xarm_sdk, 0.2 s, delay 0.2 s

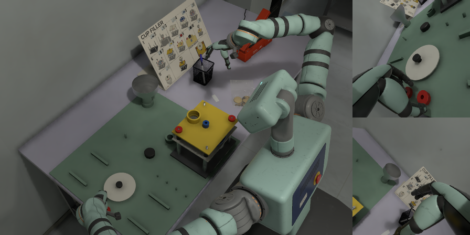R 475 -238 1096, 0 0 -100, 100 0 0, 81, tips 13 -10 103, 18 89 104, 3 90 105. L 526 386 799, 0 -1 -100, -70 71 -1, 27, tips 13 -12 104, 13 -66 105, 6 -37 63. Base. Camera -29 643 1993, 40 -49 -78, -78 -62 -1
right.set_servo_cartesian([474.9, -238.1, 1096.0, -179.9, 0.0, 90.0])
right.set_gripper_position(850)
right.move_thumb(12.6, -10.3, 103.3)
right.move_index(17.8, 89.0, 104.3)
right.move_middle(3.4, 89.6, 105.3)
left.set_servo_cartesian([526.0, 385.9, 799.3, -179.6, 0.0, -135.2])
left.set_gripper_position(285)
left.move_thumb(12.9, -12.0, 104.3)
left.move_index(12.7, -66.5, 105.0)
left.move_middle(5.6, -36.8, 62.7)
base.move(0.0, 0.0, 0.0)

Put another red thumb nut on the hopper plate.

right.set_servo_cartesian([475.0, -238.1, 1096.0, -179.8, -0.1, 90.0])
left.set_servo_cartesian([525.7, 386.3, 788.7, -180.1, -0.1, -134.7])
left.set_gripper_position(283)
left.move_thumb(12.9, -12.2, 104.4)
left.move_index(12.6, -66.1, 105.1)
left.move_middle(5.7, -36.8, 62.8)
base.move(-0.1, 0.0, 0.0)
